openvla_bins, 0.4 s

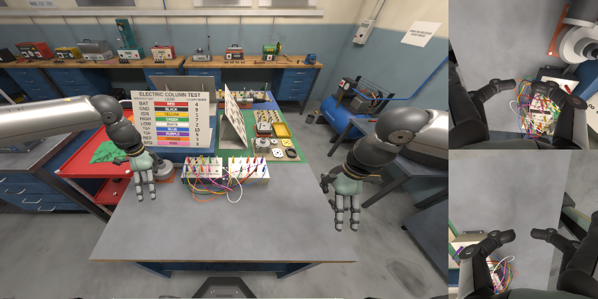R 362 168 524, 0 71 70, 0 70 -71, 22, tips 0 -21 129, 23 102 129, 0 19 131, -23 102 129. L -282 110 611, 10 71 70, -9 -69 72, 22, tips 0 21 129, 23 -102 129, 0 -19 131, -23 -103 129. Base. Head 0 44. Camera 684, 0 -72 -70

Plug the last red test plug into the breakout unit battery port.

128 128 128 128 128 128 44 128 128 128 128 128 128 128 128 128 128 128 128 83 162 82 128 129 145 44 128 128 128 128 128 128 128 128 128 128 128 128 128 128 128 128 128
